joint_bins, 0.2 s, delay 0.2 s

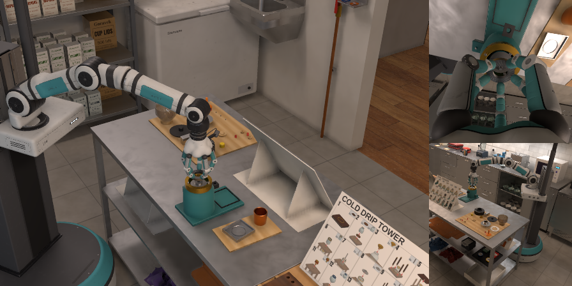R joints -4 57 49 0 75 75, 777 49 969, 0 0 -100, 32 -95 0, 42, tips 0 -28 146, 29 -10 146, 18 24 147, -17 24 146, -28 -9 147. Torso joints 662. Base. Camera 1499 -1420 2146, -34 77 -54, 91 41 1

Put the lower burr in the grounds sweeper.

128 130 129 128 125 128 44 128 128 128 128 128 128 128 128 128 128 128 128 128 128 128 128 128 128 128
